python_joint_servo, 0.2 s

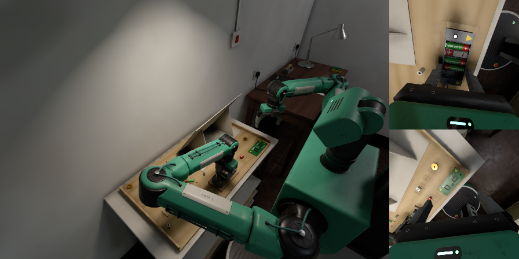R joints 125 79 -107 139 -72 96 -76, 355 -330 196, 1 0 -100, -69 -73 -1, 110. L joints 97 20 -102 121 90 -78 6, 411 6 65, 1 0 -100, -100 7 -1, 57. Torso joints 524. Camera 137 567 882, 47 -59 -65, -79 -62 -1
right.servo_j([2.187, 1.375, -1.860, 2.428, -1.263, 1.682, -1.333])
right.gripper.move(0.110)
left.servo_j([1.700, 0.343, -1.783, 2.108, 1.579, -1.369, 0.113])
left.gripper.move(0.057)
torso.move(0.524)

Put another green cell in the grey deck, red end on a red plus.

left.servo_j([1.716, 0.349, -1.766, 2.109, 1.604, -1.382, 0.106])
left.gripper.move(0.064)
